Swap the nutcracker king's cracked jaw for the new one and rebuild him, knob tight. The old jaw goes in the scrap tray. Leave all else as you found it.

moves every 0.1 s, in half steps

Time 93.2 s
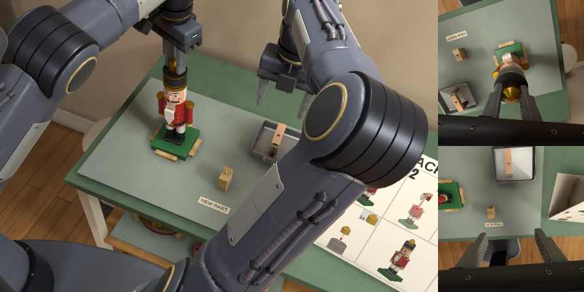C552 R540650393500600500594500465072e538575316 L485657426500600500427500569025e451592356

hold
L497498498500514500500
L497500498500556500500
L496500499500596500500
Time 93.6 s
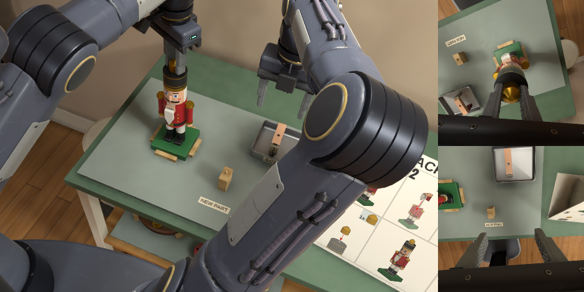C552 R540650393500600500594500465072e538575316 L485657426500600500440500580025e450591356

L496500499500614500500
L496500499500618500500
L496500499500618500500
L498500499500618500500e486496512
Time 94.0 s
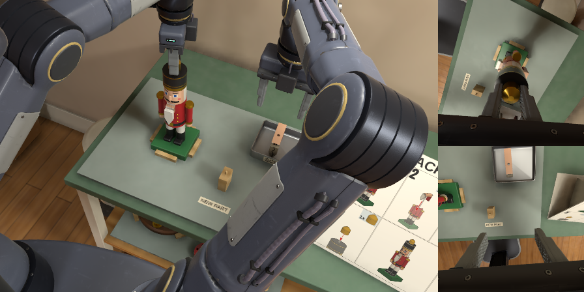C552 R540650393500600500594500465072e538575316 L485657426500600500516500599025e446589359

L498500499500618500500
L498500499500620500500
L497500500500618500500
L497500500500620500500
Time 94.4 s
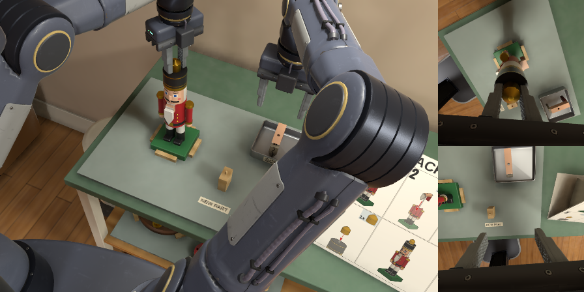C552 R540650393500600500594500465072e538575316 L485657426500600500584500554025e442588361

L498500499500618500500
L497500498500620500500
L497500498498620499500
L498500499500618500500
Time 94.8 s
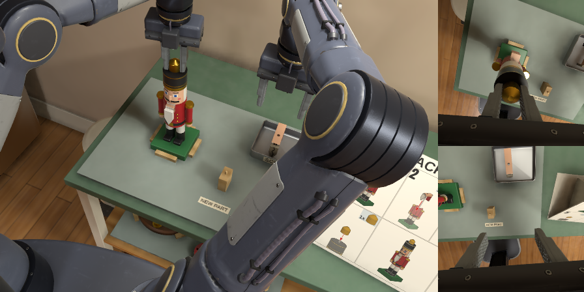C552 R540650393500600500594500465072e538575316 L485657426500600500596500474025e437588364

L498500499500620500500
L498500499500620500500
L498500499500618500500
L498500499500620500500
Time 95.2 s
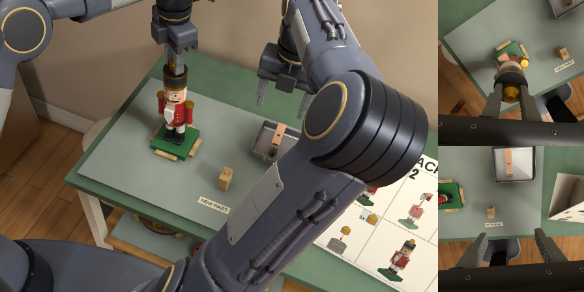C552 R539650393500600500594500465072e538575316 L485657426500600500545500411025e433589368

L498500499500618500500
L498500499500616500500e491506511
L500498497500618500500
L500498497500620500500
